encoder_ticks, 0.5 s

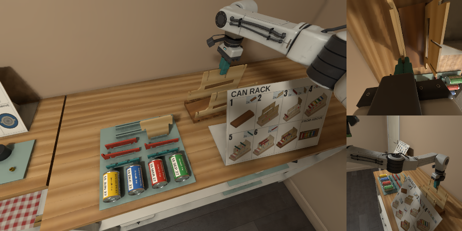R joints 48 81 -89 57 85 -85 105, 944 -289 181, 1 4 -100, -99 12 0, 5. Torso joints 571. Base. Camera 510 162 605, 56 -27 -79, -43 -90 0
2596,2973,1035,2694,3010,1078,3246,5,571,0,0,2048

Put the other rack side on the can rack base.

2592,2956,1032,2683,2999,1092,3240,0,571,0,0,2048
